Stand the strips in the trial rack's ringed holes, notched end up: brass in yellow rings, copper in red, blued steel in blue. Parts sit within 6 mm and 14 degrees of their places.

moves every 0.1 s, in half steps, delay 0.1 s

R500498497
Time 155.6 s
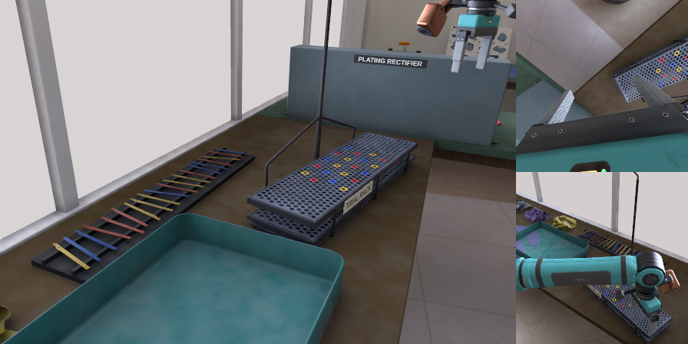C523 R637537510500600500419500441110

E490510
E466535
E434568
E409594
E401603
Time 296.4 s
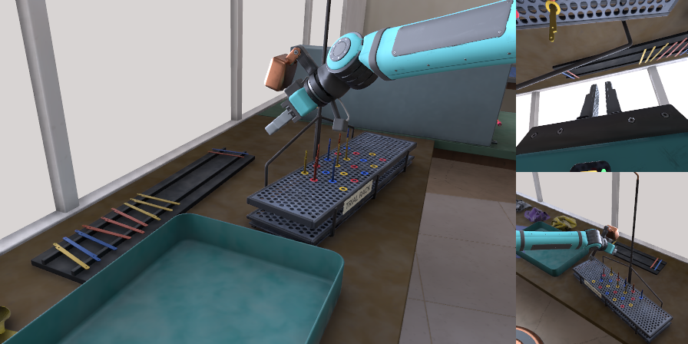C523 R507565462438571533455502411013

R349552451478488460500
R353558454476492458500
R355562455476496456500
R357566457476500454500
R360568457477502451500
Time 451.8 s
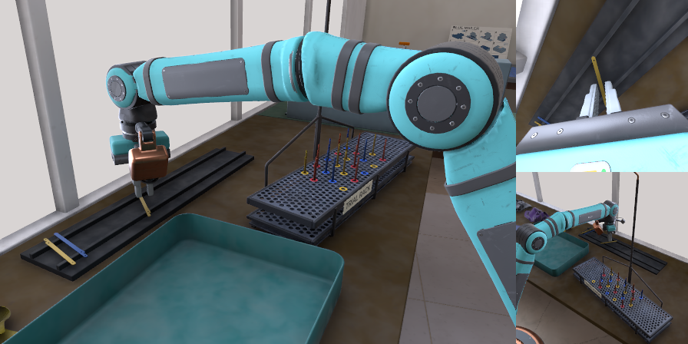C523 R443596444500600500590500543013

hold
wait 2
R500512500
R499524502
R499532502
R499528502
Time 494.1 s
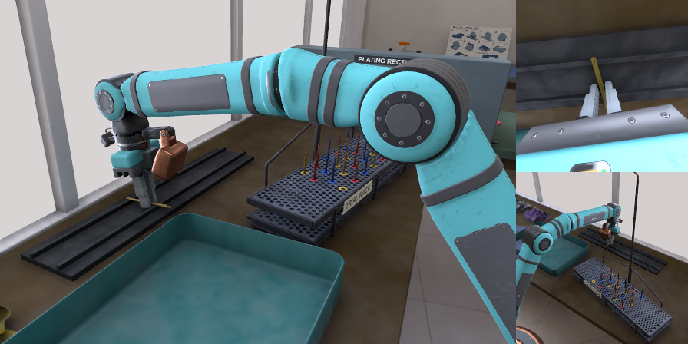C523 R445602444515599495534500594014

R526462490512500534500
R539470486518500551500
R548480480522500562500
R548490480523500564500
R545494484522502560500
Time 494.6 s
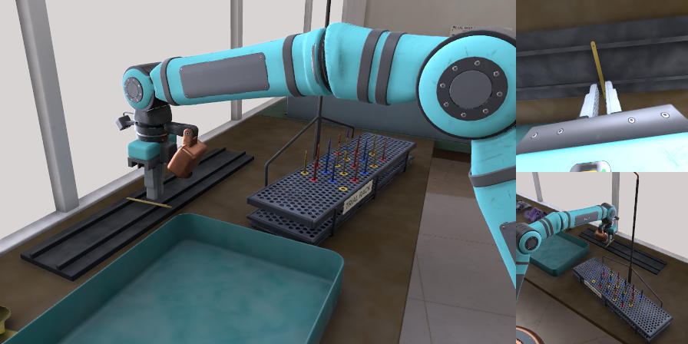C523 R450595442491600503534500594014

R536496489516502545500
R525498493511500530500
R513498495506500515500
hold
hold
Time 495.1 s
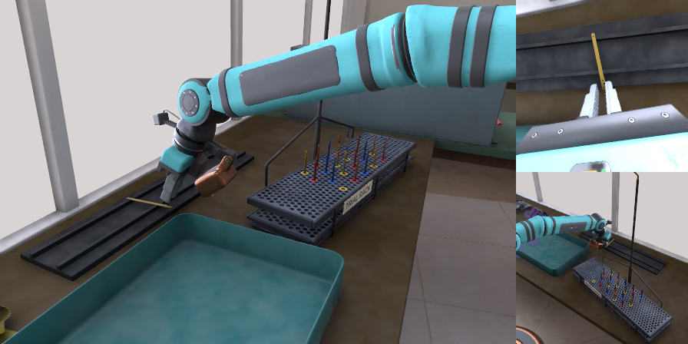C523 R456595440461591514534500594014

hold
R503510501
R501524502
R501532502
R501528502
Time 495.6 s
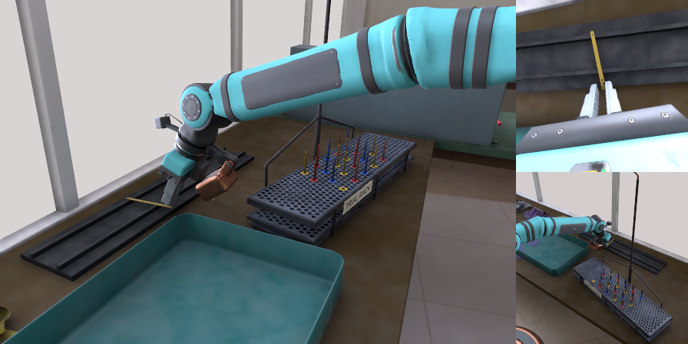C523 R457598440461591514535500594014

R503518501
hold
hold
hold
R502496499501500502497
hold
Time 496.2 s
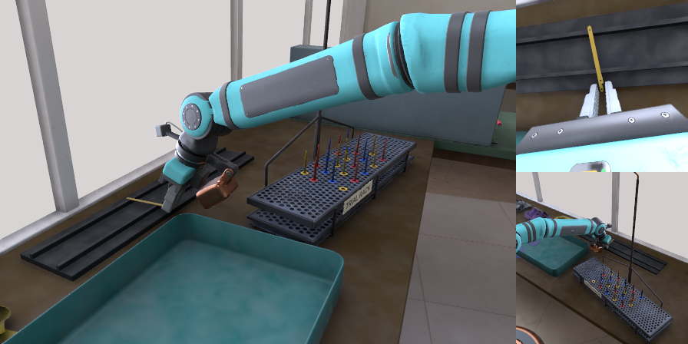C523 R457601440461591514535500594014

R502496499500500500497
hold
R502498499500500500497
hold
hold
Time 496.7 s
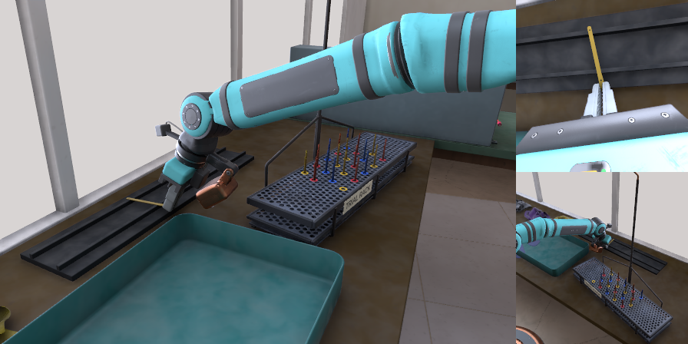C523 R456601440460591515535500594005

R502496499500500500508
hold
hold
R502498499
R502498499500500500508
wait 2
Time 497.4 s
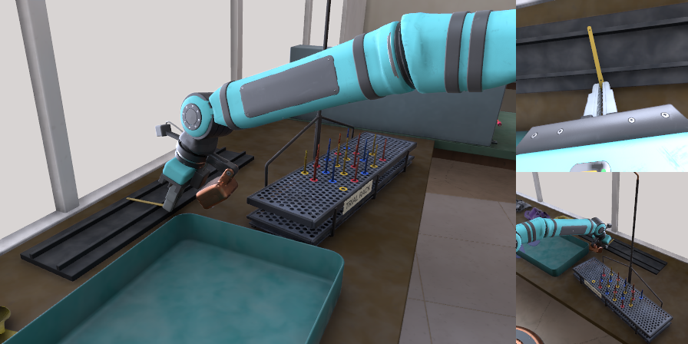C523 R457601440460591515535500594005

R502482499
R504466500502498499500
R515448501509488501500
R530436502519472499500
R556424502534448501500
R578414504549430498500
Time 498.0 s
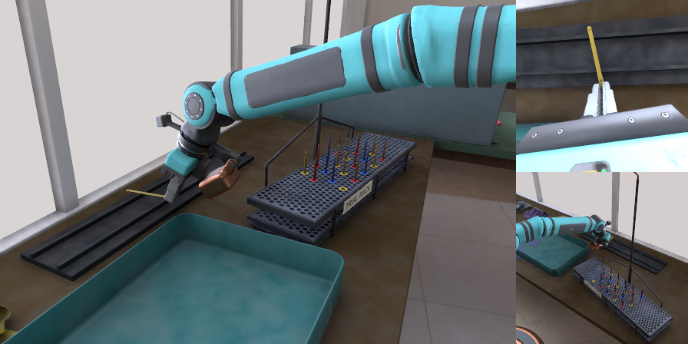C523 R458595440460590516529496596005

R599410504561418497500
R609412503570412495500
R614416505572414494500
R615420504574418492500
R616426505573426489500
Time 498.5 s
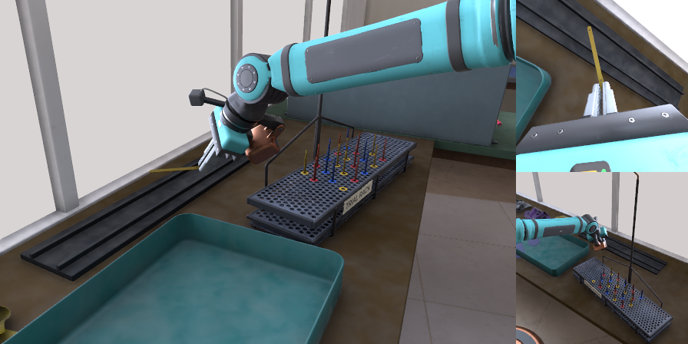C523 R478577441449582526473456586005

R615430502572430488500
R614432503572436486500
R612434502572440486500
R610438501571444485500
R607442502571446482500
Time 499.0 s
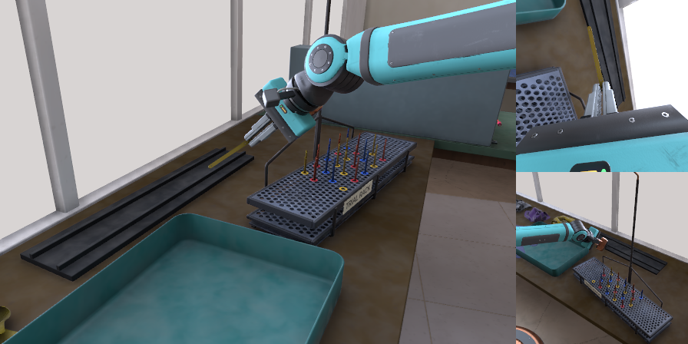C523 R501562442439569538437428530005

R608444501571450479500
R606446501573452479500
R605450500573456476500
R604454500572458474500
R602456501574460471500
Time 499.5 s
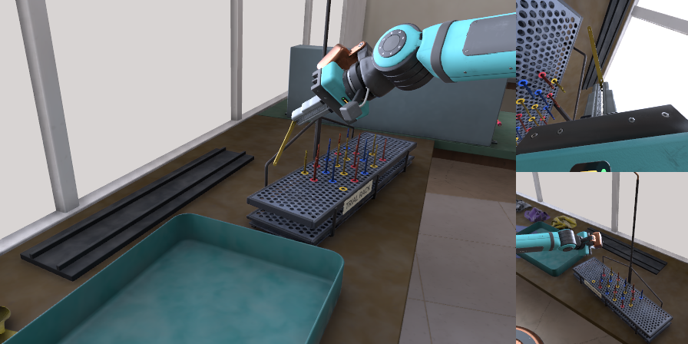C523 R524551442432556546428439468005

R601464501574462469500
R596472500574464470500
R582486499564470471500
R565502500552476476500
R541528501535486482500
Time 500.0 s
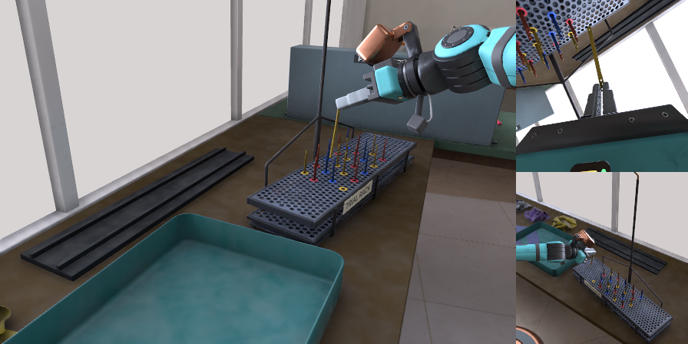C523 R544544443428545554434482427005

R523552499
R510570500
R504574499502498499500
R502560499
R502542499
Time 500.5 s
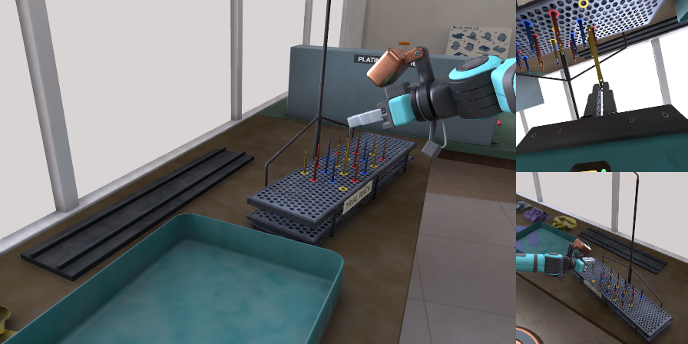C523 R549555443428542556438498422005

R503522498
hold
hold
hold
hold
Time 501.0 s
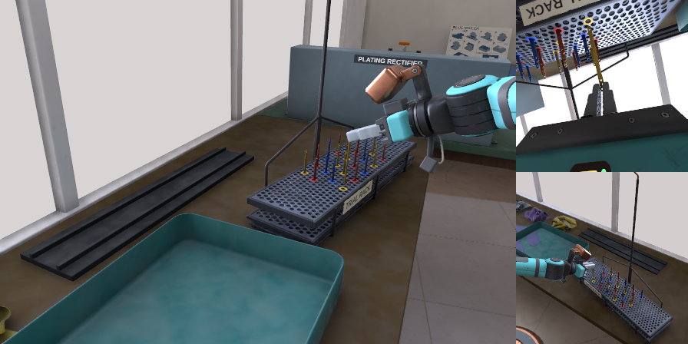C523 R549560443428542555438498421005

hold
R500498497
R498498497
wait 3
R502504499
R502510499
R502518499
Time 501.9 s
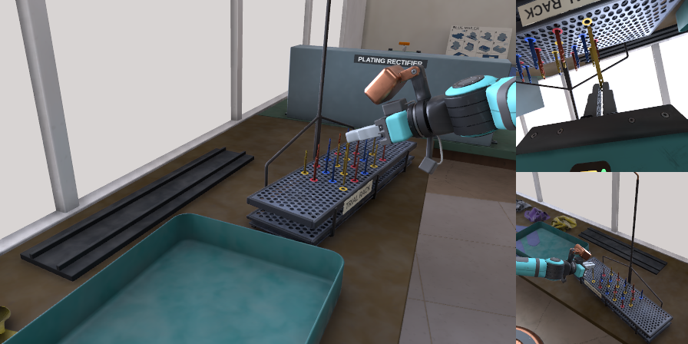C523 R549561443428542555438498421005

R502524499
R502540499
R502556499
R500560500
R502554499
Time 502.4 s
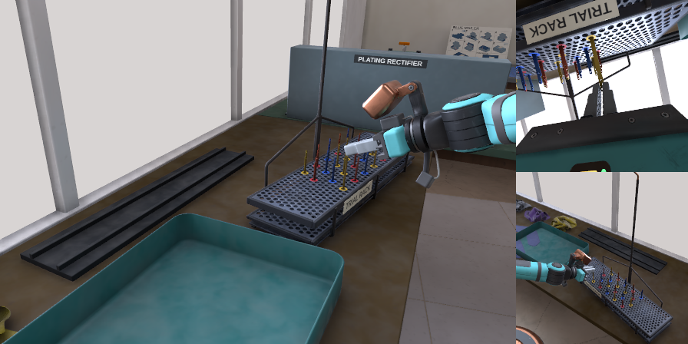C523 R549569443428542555438498421005

R502540499
R502530499
R502518499
hold
hold
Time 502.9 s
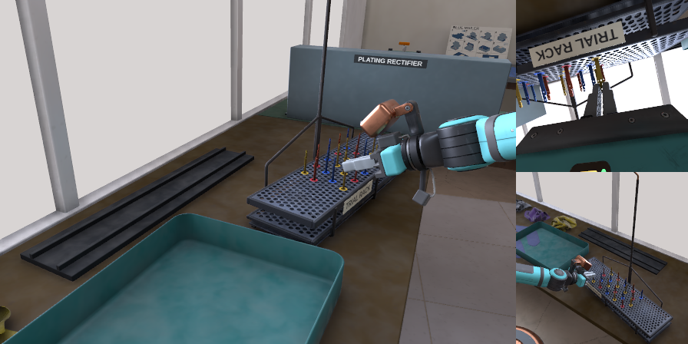C523 R549577443428542555438498421005

hold
R502496499500500500510
R502496499500500500508
hold
hold
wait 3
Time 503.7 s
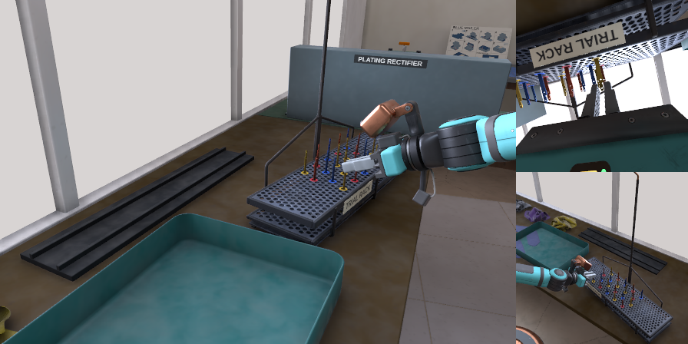C523 R549577443428542555438498421013

hold
R500480497
R502458499501500502537
R504428499
R511412501
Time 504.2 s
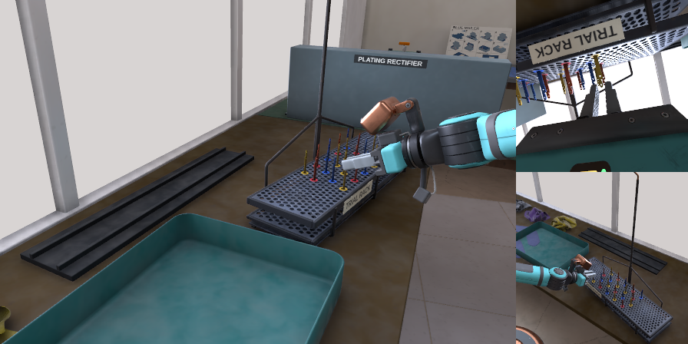C523 R549574443428542555438498421021

R536420510
R563440519
R581466526
R585484527
R568494523
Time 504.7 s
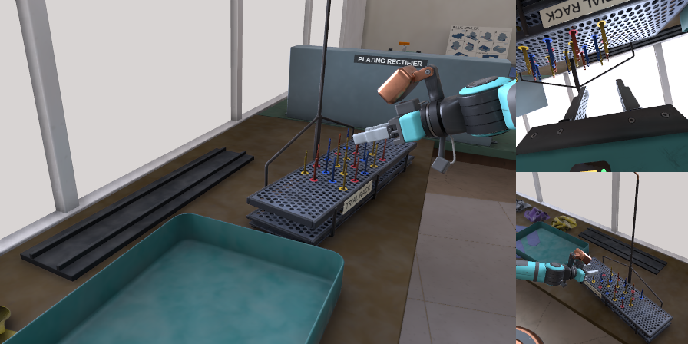C523 R558560446428542555438498421050

R547496514
R525498506
hold
hold
hold
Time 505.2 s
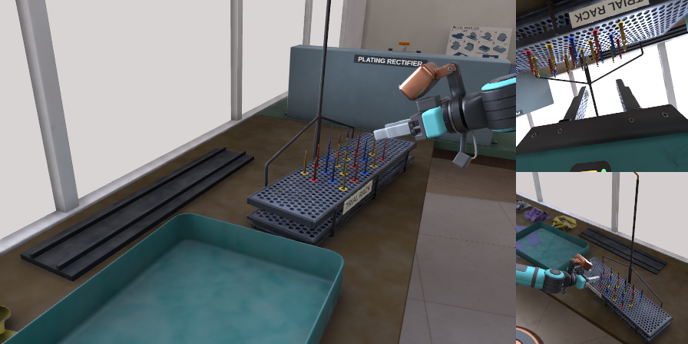C523 R567560449428541555438498421050

hold
hold
hold
hold
hold
